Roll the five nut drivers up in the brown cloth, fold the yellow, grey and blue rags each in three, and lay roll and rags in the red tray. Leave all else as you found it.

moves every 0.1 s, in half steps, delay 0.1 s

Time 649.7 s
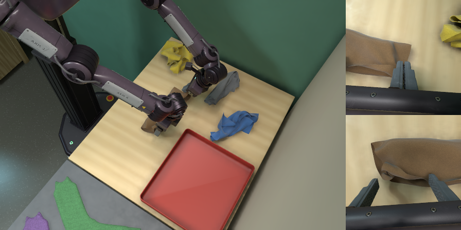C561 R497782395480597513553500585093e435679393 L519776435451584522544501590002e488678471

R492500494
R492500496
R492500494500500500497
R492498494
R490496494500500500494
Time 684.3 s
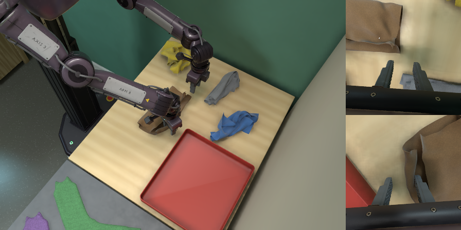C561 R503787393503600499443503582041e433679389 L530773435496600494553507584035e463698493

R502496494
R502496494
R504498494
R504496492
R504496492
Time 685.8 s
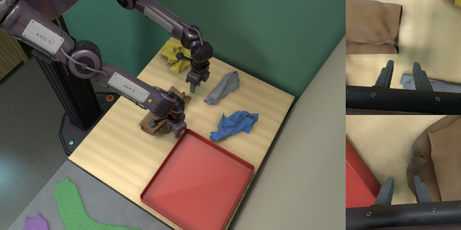C561 R507787390503600499443503582035e440675394 L530773435496600494553507584035e463698493

hold
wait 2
R494496498498500498497e494506496
Re490508494
R496496496500500500495e494506498
Re496504502
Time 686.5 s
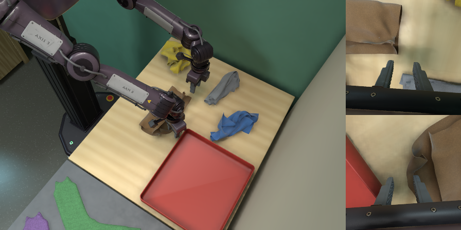C561 R507787389503600498443504582035e438676393 L530773435496600494553507584035e463698493

R496496498500498500500
R498496496498494498500
R500496496498490498495
R498496494500486500500e508494504
R498496494500484500497
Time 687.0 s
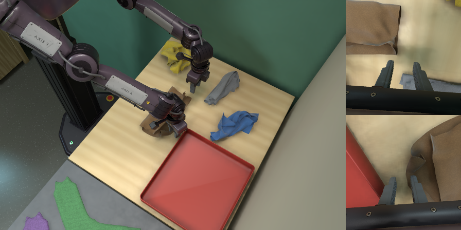C561 R508787388503600498439504579026e438677393 L530773435496600494553507584035e463698493

R498496494498486500500
R498496494498486500500
R496496496500486500500e504496504
R494496496500488500497
R492498494500492498500e492506496
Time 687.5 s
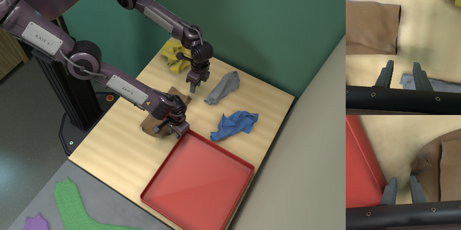C561 R509787387503600498428503570020e439675394 L530773435496600494553507584035e463698493

R492496494e490510494
R488496494500498500500e488510494
R490496492e490508494
R488496492e492506494
R488496492e494502492
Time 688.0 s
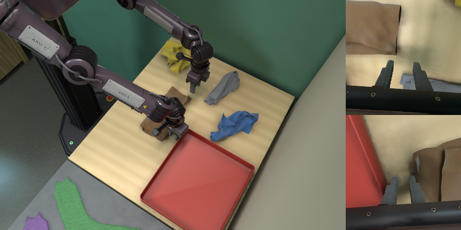C561 R508787385503600498426503567020e436678392 L530773435496600494553507584035e463698493

R488496490
R486496488
R486496490
R486496490
R486496486
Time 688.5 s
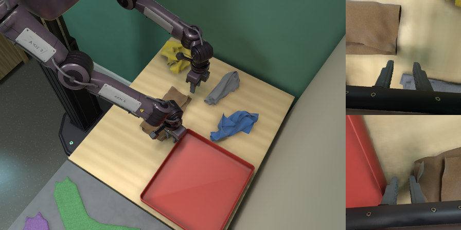C561 R505787382503600498426504567020e432680389 L530773435496600494553507584035e463698493

R486496486
R486496488
R488498490
R490498492
R492496494
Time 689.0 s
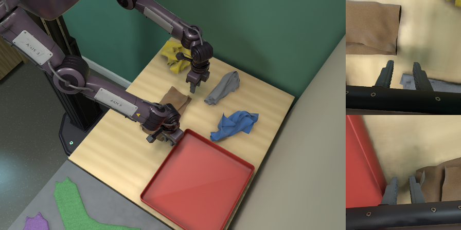C561 R503787378503600498426504567020e429682386 L530773435496600494553507584035e463698493

hold
hold
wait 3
R498496502
hold
hold
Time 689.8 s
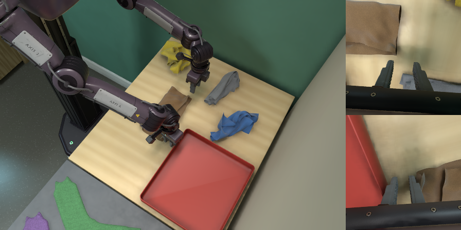C561 R503787378503600498426504567020e429682385 L530773435496600494553507584035e463698493

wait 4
R496494500
R494490500
R494486500
R494482500
R496480500498500500500
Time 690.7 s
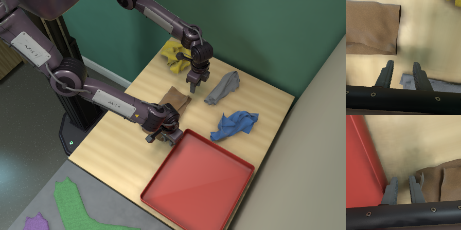C561 R503785378503600498426504567020e427683384 L530773435496600494553507584035e463698493

R496482500
R496482500
R496480500500500500505
R496482502
R494484504500500500509
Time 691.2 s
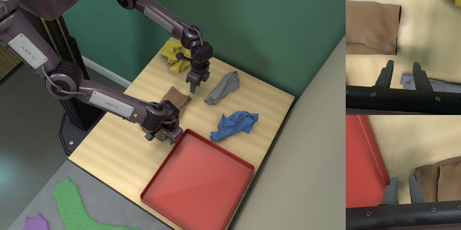C561 R502781377503600497426504567020e424684382 L530773435496600494553507584035e463698493

R492484508
R490484510500500500505
R490484512
R490486514502500500504
R488488514
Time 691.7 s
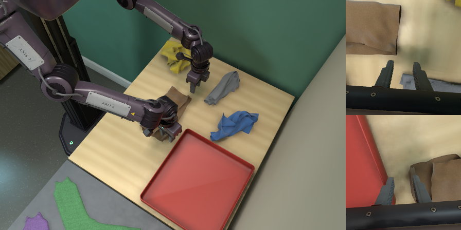C561 R501776380503600497426504567038e421686382 L530773435496600494553507584035e463698493

R488488512
R490490510
R492494510
hold
R498496502500500500503
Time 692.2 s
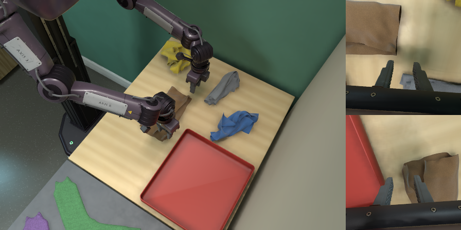C561 R499774382503600498426504567038e418688382 L530773435496600494553507584035e463698493

hold
hold
hold
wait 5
R498500500
hold
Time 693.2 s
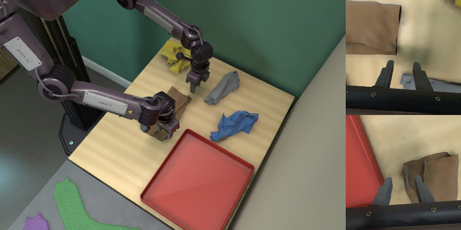C561 R499774382503600498426504567041e418688382 L530773435496600494553507584035e463698493

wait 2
L494498500500500500503
L488498500502500500507
L482496498502500502500
L478496498502500502514
L476496498504500502500
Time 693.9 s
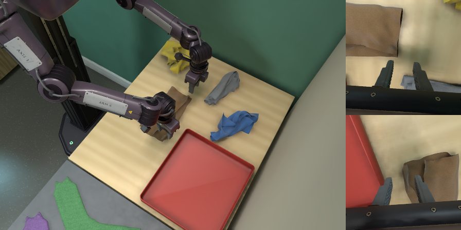C561 R499775382503600498426504567041e418688382 L528773435496600495553507584042e462698493

L474496498504500502506
L474496496
L472496498504500502506
L474496498
L474496496504500502506
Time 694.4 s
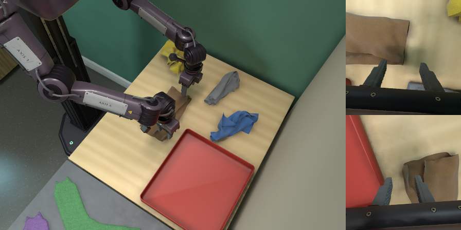C561 R499775382503600498426504567041e418688382 L522772434494600498553505584061e459699493

L476498498
L478496498502500502500
L482498498
L486498498502502500500
hold
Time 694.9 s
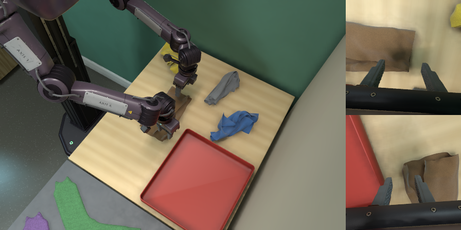C561 R499775382503600498426504567041e418688382 L516772433492600500553504585067e456700493

L498498502500500500503
hold
L498498500
hold
hold
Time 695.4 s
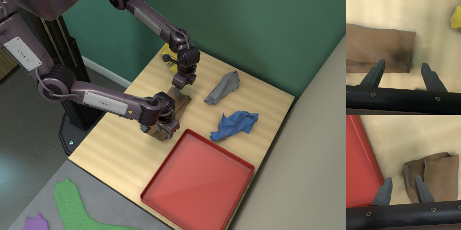C561 R499775382503600498426504567041e418688382 L515772433492600501554504584069e456700494

hold
hold
L496498498
L494498494
L490498490
L488498486
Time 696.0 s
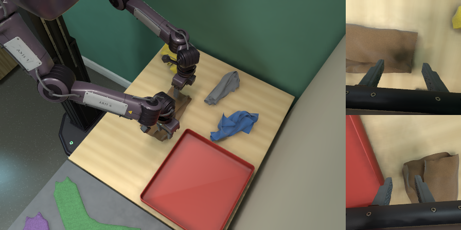C561 R499775382503600498426504567041e418688382 L515772432492600501554504584070e456700493

L486500484
L488500482
L488498484500498500500
L488498486
L490498490
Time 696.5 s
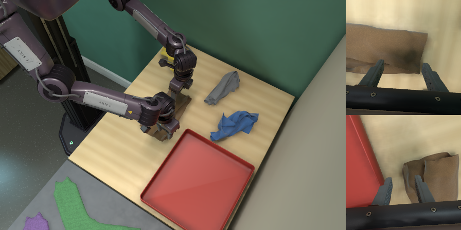C561 R499775382503600498426504567041e418688382 L512772427492600501553503585070e456700492

L492498492
hold
hold
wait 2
L498502500500500500496
L498504498500500498488
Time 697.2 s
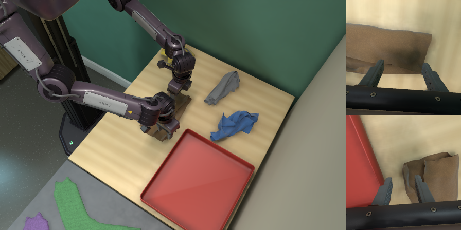C561 R499775382503600498426504567041e418688382 L510772425492600501553503585070e456699491

L496506498
L496510498500500498479
L494512496500502496500
L494512496498502496482
L496514496498500496500
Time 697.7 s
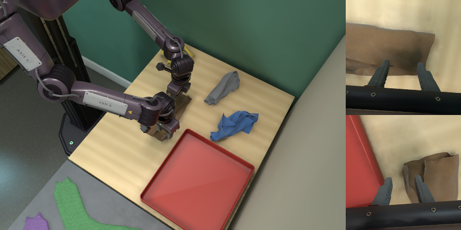C561 R499775382503600498426504567041e418688382 L510774424494600501554502584049e457699492

L494514494500500496491
L496512494500500496500
L496512496498500496492
L496512496498500496500
L494512496500500496497
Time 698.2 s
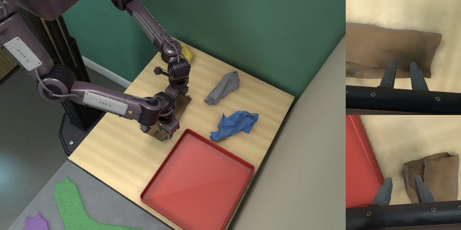C561 R499775382503600498426504567041e418688382 L509778423498600500554501584023e458699492

L496508496
L498504498500500498500
hold
hold
hold
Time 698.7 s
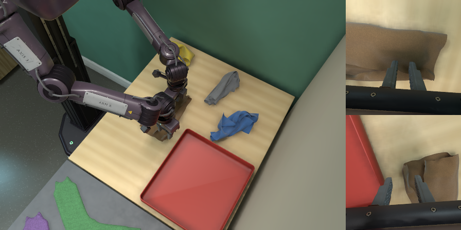C561 R499775382503600498426504567041e418688382 L509781422500600500554500584020e459699493

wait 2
L498500500
L498502500
L498502500
L498502502
L498502502
L498504502
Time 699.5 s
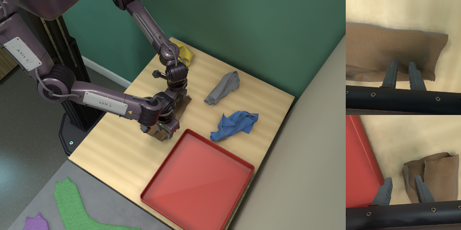C561 R499775382503600498426504567041e418688382 L509781422500600500554500584020e459699492

hold
L498502500
L498502500
L496502502
L496502502
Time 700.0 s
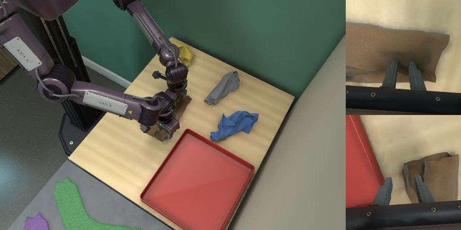C561 R499775382503600498426504567041e418688382 L509783422500600500554500584020e459699492

L498504502
hold
L498502500
hold
L498502502
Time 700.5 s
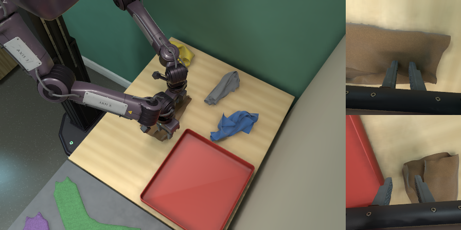C561 R499775382503600498426504567041e418688382 L508784422500600500554500584020e460699492

hold
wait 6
L494502504
L492502504
L492500506
L492502508
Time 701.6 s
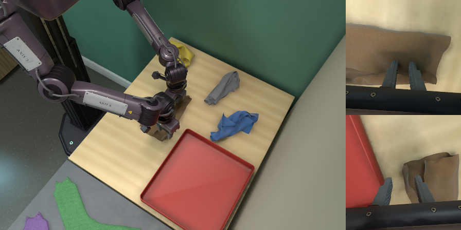C561 R499775382503600498426504567041e418688382 L508784422500600500554500584020e459699492

L492502506
L492502506
L492502506
L492502508
L492502508
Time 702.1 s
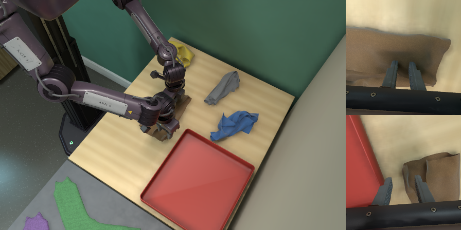C561 R499775382503600498426504567041e418688382 L506784423500600500554500584020e458699494

L490502508
L490502508500500500500
L492502508
L492502506
L492502506
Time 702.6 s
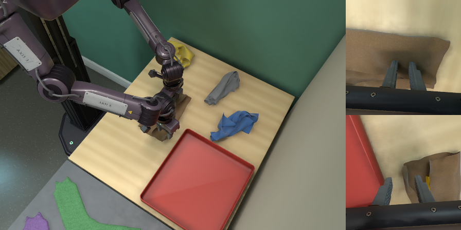C561 R499775382503600498426504567041e418688382 L505784424500600500554500584020e457700495

L492502508
L492502508
hold
hold
hold
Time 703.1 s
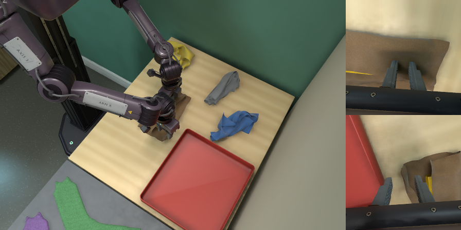C561 R499775382503600498426504567041e418688382 L503784425500600500554500584020e456700496

R498498502
R492498504
R486498508498498500497
R478500512498496500500
R470502516500494500500
R468502518500494502500
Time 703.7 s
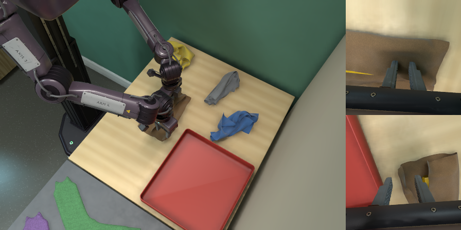C561 R496774384503600497425504566041e415689382 L503784425500600500554500584020e456700496

R470502518500494502497
R472504516500494500500
R472506516500494500500
R478506514500494500500
R480506510500492500500
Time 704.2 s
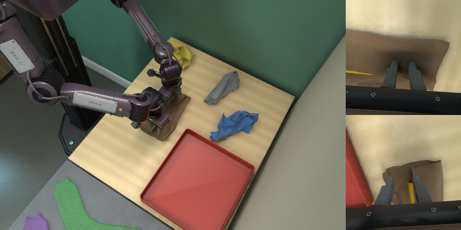C561 R489776388503600498421504562035e408692382 L503784425500600500554500584020e456700496

R486506508500492500500
R490508508500494500497
R494510504500496500500
R496514502
R498518500
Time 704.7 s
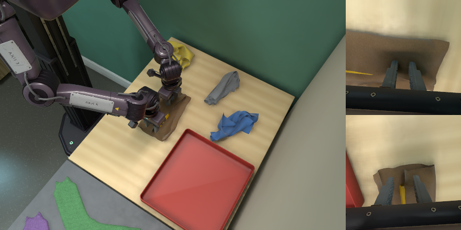C561 R485778390503600498418504557035e406693381 L503784425500600500554500584020e456700496

R498520502
R498522502
R498524502
R500520500500500500500
R500514500
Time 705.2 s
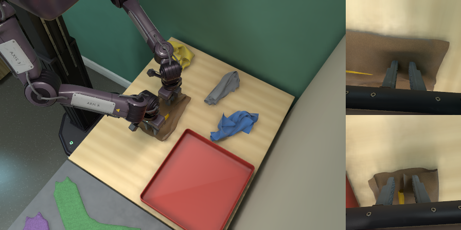C561 R485785390503600498418504557032e407692381 L503784425500600500554500584020e456700496

hold
hold
R498498502500500500496
hold
R498500502
hold
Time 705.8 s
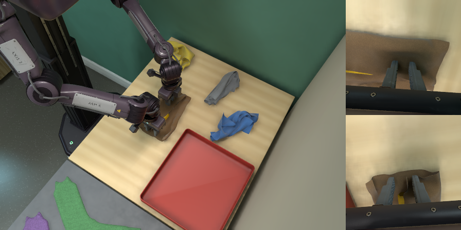C561 R485787390503600498418503557032e408692382 L503784425500600500554500584020e456700496

hold
hold
R498498502500500500494
R496498502
R494500504500500500494
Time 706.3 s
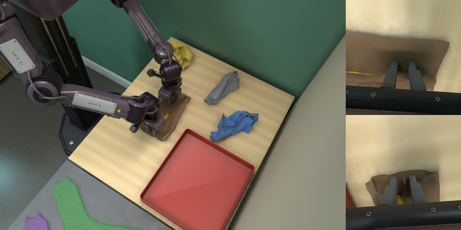C561 R485787390503600498418503557022e408692382 L503784425500600500554500584020e456700496

R492500504
R492498506500500500494
R492498506
R494498504500500500497
R494500504
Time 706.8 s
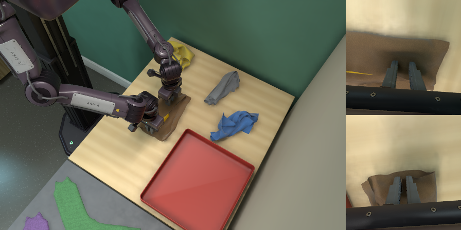C561 R484787391502600498418503557010e406693382 L503784425500600500554500584020e456700496

R494500504500500500495
R494500504
R494500504
hold
hold
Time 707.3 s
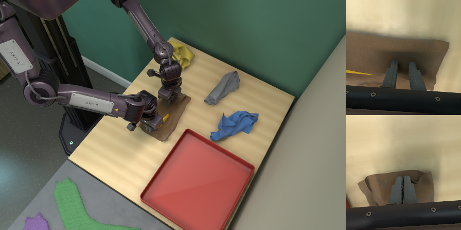C561 R483786392503600498418503557003e405693382 L503784425500600500554500584020e456700496

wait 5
R496500502
R496496502
R498494500
R500490500502500502500
R502488500
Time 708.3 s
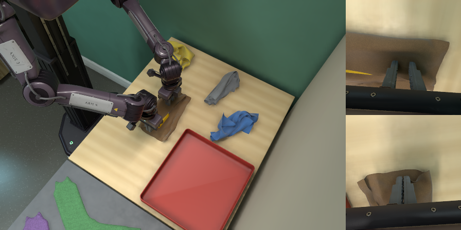C561 R482786392502600498418503557002e405693381 L503784425500600500554500584020e456700496

R502488500502500502500
R502490500
R504492500502500502500
R506496500502500504500
R506498498502500504500
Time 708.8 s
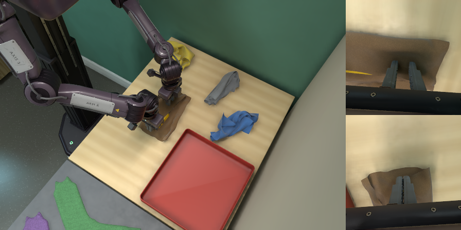C561 R483783391501600500418500557002e407693382 L503784425500600500554500584020e456700496

R508500496502500504500
R512500494502500504500
R512498494
R512498494502500502500
R510500496502500504500
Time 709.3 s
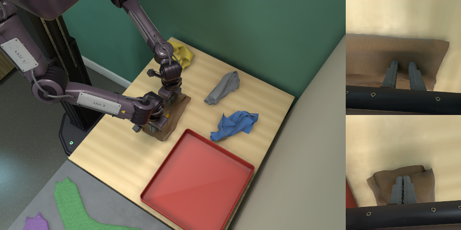C561 R487783390497600502418496557002e413691383 L503784425500600500554500584020e456700496

R508498496502500504500
R504500496
R504502498
R502504498
R500506498
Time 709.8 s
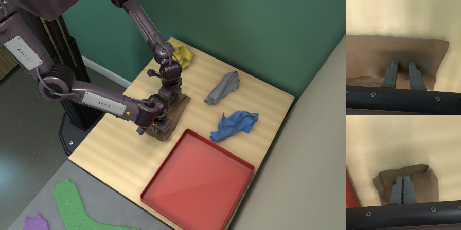C561 R489784389494600503418493556002e417689384 L503784425500600500554500584020e456700496

R500506500
R500504500
hold
hold
hold
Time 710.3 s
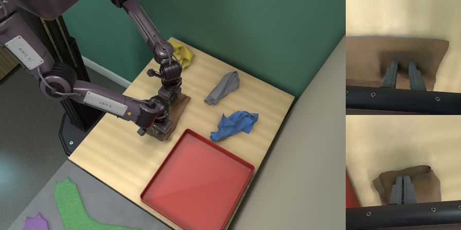C561 R489785388494600503418494556002e419688384 L503784425500600500554500584020e456700496

R496500502 L492500506
L486498510
R494498504 L482494514
R492498504 L478490514
R492498504502500502500 L480486512500502500500
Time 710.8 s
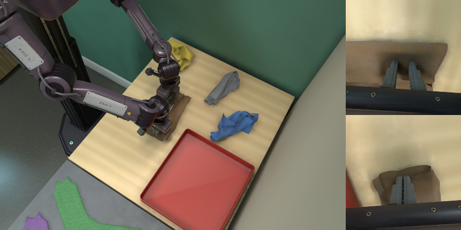C561 R489785389495600503418494557002e418689384 L501783426500600500554500584020e454701499

R496498502502498502510 L486486508500504500500
R500498500500498500506 L496486506500512500500
R500498500500500500509 L502488504500522500503
R502498498 L506488506500524500500
R504498498500500500504 L508486506500524500504
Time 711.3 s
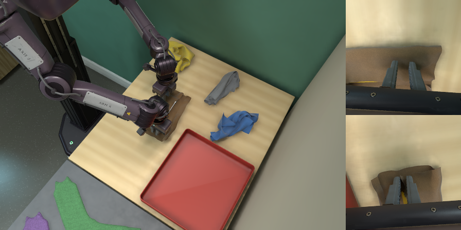C561 R489785389494600504417493556012e418689384 L498780428500600500561500579020e452701502

R504496498 L508488506500524500500
R504496498 L510490506500526500500
R502496500500500500503 L510490506500526500500
R500496500 L510492504500526500503
R498494500 L510494504500528500500
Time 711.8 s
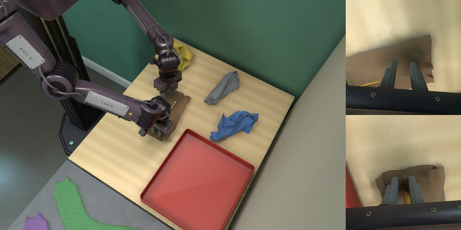C561 R490785388493600504417492556019e420688384 L501777430500600500578500562024e453701502

R498490500 L512494506500530500500
R498488502 L512494506500530500500
R498486500 L512494506500528500500
R496484500500500500503 L514494504500528500500
R496484500 L516494504500530500504
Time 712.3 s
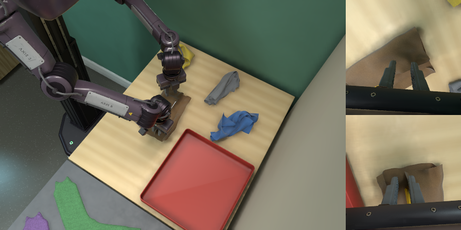C561 R490783388493600504418492556019e419688384 L505776431500600500592500538027e456700502

R498484500 L514496504500530500500
R498484500 L514498504500530500505
R498486500 L514496502500530500500
R498490500500500500503 L512498502500528500500
R500492498498500498500 L512498502500528500500
